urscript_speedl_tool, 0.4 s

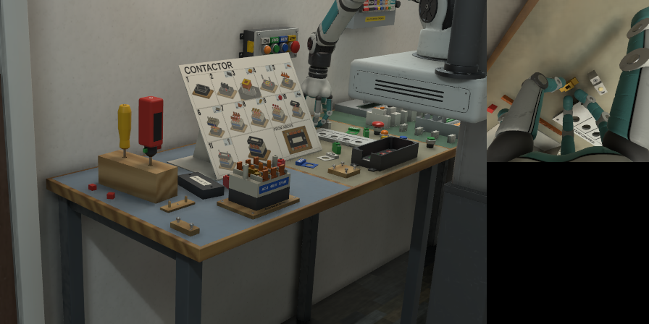R 243 522 2091, -4 100 1, 68 4 -73, 24, tips 0 -20 146, 113 -37 129, 12 16 146, -11 16 147, -112 -36 130. Base. Camera 548, 1 30 95, 100 -4 0

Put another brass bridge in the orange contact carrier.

speedl(in_tool([0.000, 0.003, 0.020, 0.00, 0.00, 0.00]), a=5)
rq_move(219)
set_thumb([0.000, 0.004, 0.000])
set_index([0.000, 0.000, 0.000])
set_middle([-0.003, -0.004, 0.000])
set_ring([0.003, -0.003, 0.001])
set_little([0.003, -0.001, 0.003])
set_base([0.000, 0.000, 0.000])
